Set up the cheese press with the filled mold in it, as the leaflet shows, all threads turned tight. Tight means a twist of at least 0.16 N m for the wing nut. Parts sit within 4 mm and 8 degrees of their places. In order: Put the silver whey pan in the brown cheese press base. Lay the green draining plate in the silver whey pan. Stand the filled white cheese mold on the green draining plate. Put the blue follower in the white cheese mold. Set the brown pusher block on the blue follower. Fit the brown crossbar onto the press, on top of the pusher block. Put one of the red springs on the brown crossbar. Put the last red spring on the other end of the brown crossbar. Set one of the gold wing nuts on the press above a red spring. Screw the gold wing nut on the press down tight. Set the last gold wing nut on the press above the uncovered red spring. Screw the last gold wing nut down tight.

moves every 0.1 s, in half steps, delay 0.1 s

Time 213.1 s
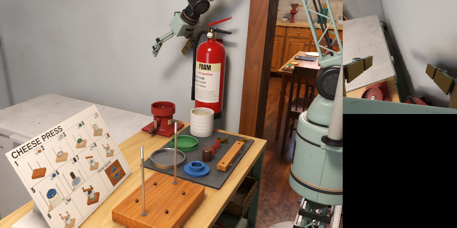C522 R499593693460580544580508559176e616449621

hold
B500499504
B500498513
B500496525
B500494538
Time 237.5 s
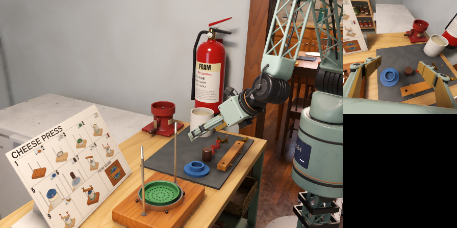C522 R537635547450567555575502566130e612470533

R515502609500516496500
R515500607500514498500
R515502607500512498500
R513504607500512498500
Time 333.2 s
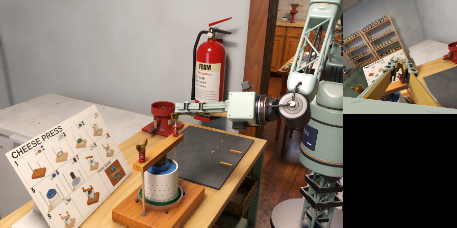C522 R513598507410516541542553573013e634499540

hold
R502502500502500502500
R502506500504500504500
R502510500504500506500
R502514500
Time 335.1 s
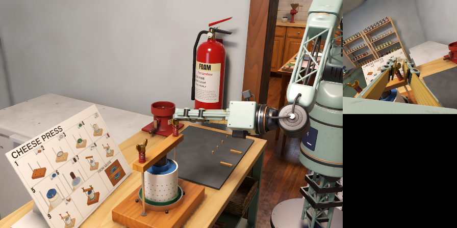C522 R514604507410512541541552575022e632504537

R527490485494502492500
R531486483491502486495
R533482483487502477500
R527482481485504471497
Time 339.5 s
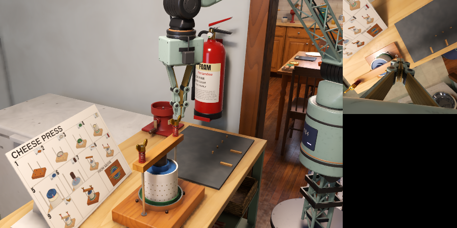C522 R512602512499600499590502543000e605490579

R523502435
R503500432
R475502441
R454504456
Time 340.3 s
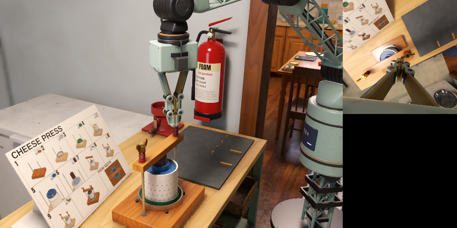C522 R503602495500600501590499543000e598507566

R473500563
R495500568
R521500561
R542500548
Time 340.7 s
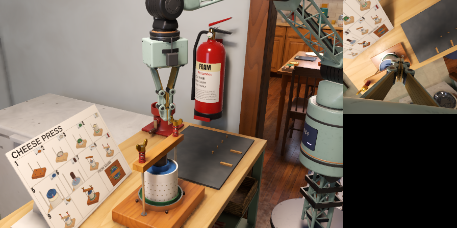C522 R499602508500600499590500543000e595504573

R557496523
R564498497
R557500469
R546498450
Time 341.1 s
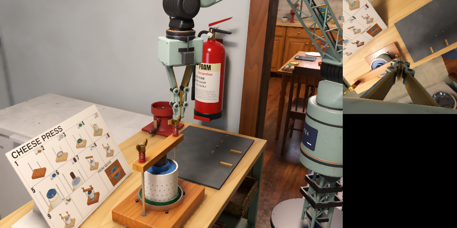C522 R512602512499600499590501543000e605490579

R525500437
R503500432
R477504439
R456504454
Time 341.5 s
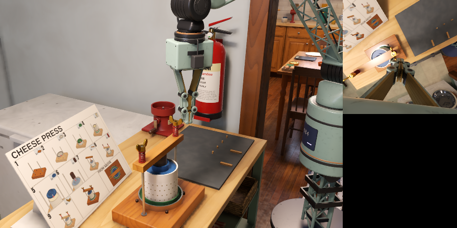C522 R516602498500600500590500543000e608493572

R441504477
R434504501
R439502529
R448502550
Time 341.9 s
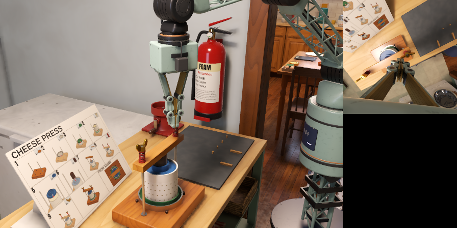C522 R504602495501600501590499543000e598507566

R469500565
R493500570
R521500561
R542500548
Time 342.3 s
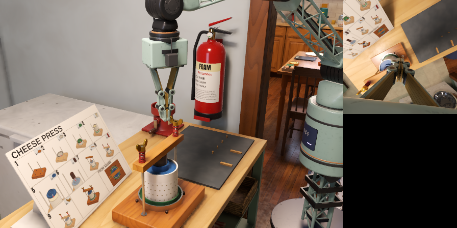C522 R499603508500600499590500543000e595504573

R557496523
R564496501
R559500473
R546500452
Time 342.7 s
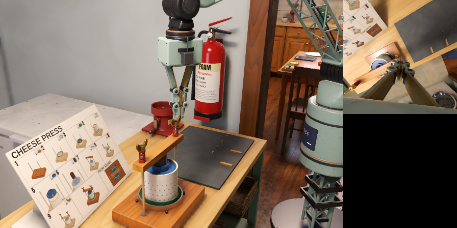C522 R511602512499600499590501543000e605490579

R525500435
R505500432
R479502439
R458504452
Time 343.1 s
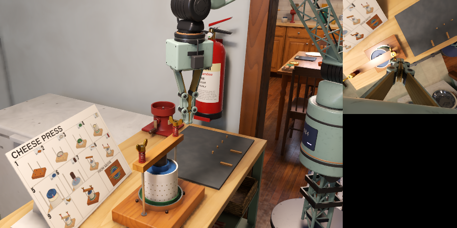C522 R516602499500600501590500543000e607493572

R441504475
R434504499
R437502527
R448502550
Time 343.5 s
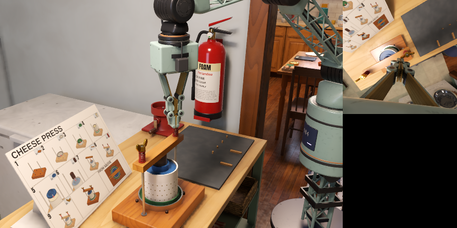C522 R504602495501600501590499543000e598507565

R469500565
R491500570
R517498561
R540500548
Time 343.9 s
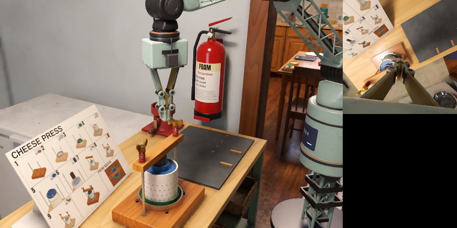C522 R499603508500600499590500543000e595505573

R557498525
R562498501
R559500473
R550498452
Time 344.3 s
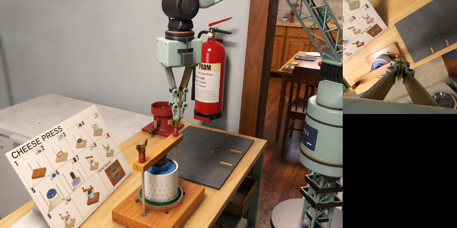C522 R511603512499600499590501543000e604491579

R529500439
R507500434
R486502447
R477504467
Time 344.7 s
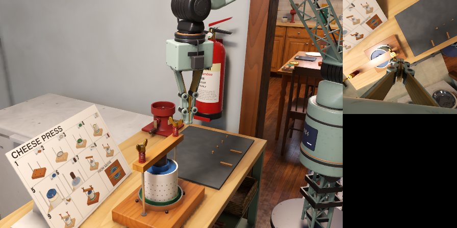C522 R516602499499600500590500543000e608492572

R482502489
R492498504
R498486508
R496476506498504500510
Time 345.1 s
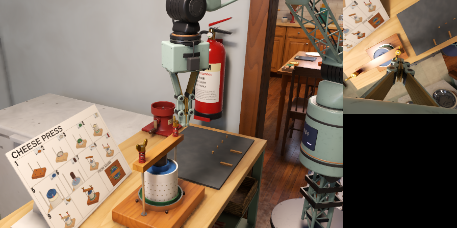C522 R514602497500600500590500543000e605498569

R485474513500512500509
R475480525500520500512
R473490529500522500500
R477496525500518500500
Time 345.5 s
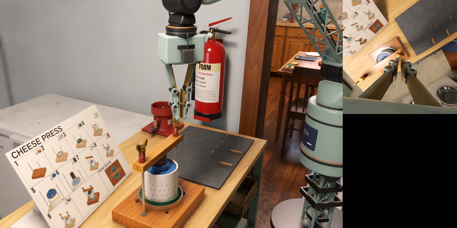C522 R510597501500600500595500533008e604497571

R487500513500510500500
hold
hold
hold
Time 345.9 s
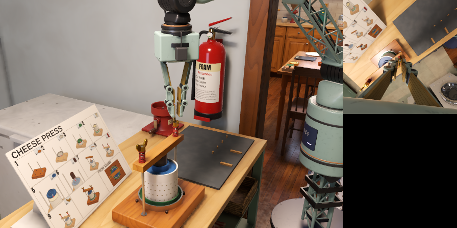C522 R507597504500600500596500526012e602497573

hold
hold
R500508500500502500500
R500516500
R500520500
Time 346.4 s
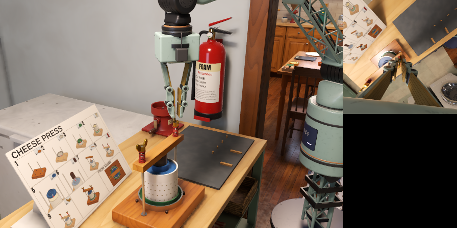C522 R507598504500600500597500526012e602497573

R500518500500506500500
R498510500500534500500
R498504500500564500500
R500500500500578500500
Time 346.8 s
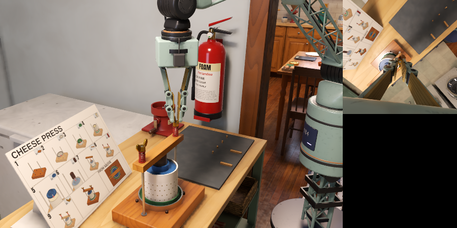C522 R507601504500600500600500508012e601498573

R500500500500578500500
R500500500500578500500
R500500500500580500500
R500500498500578500500
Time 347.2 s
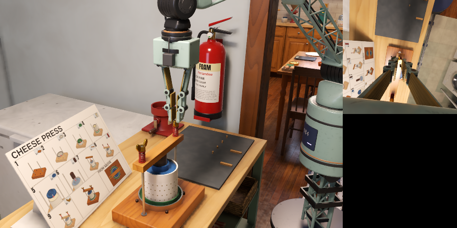C522 R507601504500600500586500450014e601498573

R500500498500556500500
hold
hold
R500500500500496500500
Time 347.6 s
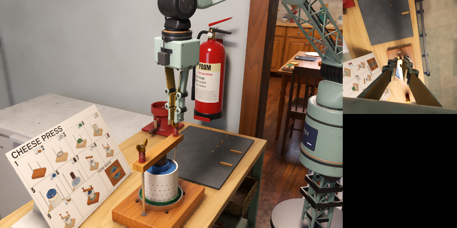C522 R507601503500600500567500425016e602498572

R500500500500492500500
R500496500500484500510
R500488500500478500500
R506470496500480500500
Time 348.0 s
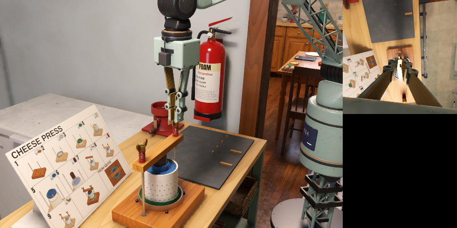C522 R507601503500600500574500433018e602498572

R514454493500486500520
R527438485500492500500
R537424480500498500528
R543418476
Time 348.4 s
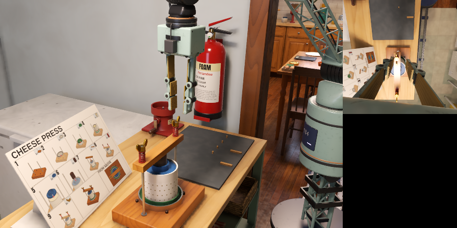C522 R512589501500600500580500440047e605495573

R543426476502500498517
R533446481502500498500
R521466487
R508484494
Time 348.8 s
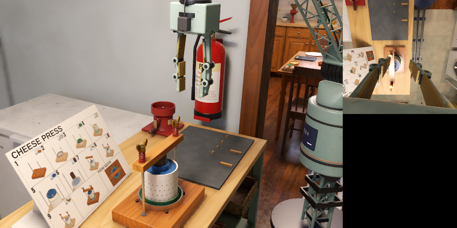C522 R520575497499600500580501440070e611489572

R502496498
hold
hold
hold
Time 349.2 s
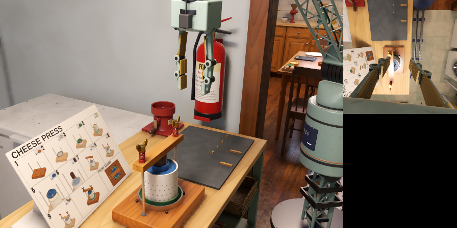C522 R521574496500600500580500440070e612489571

hold
hold
hold
hold
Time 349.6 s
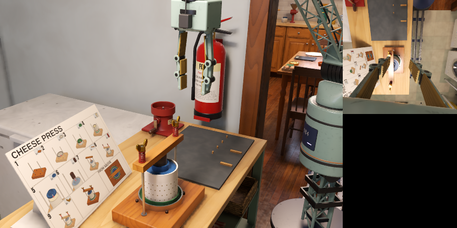C522 R520574496500600500580500440070e612490571

hold
hold
hold
hold
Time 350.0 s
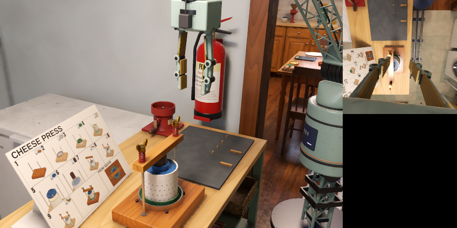C522 R520574496500600500580500440070e612490571

done
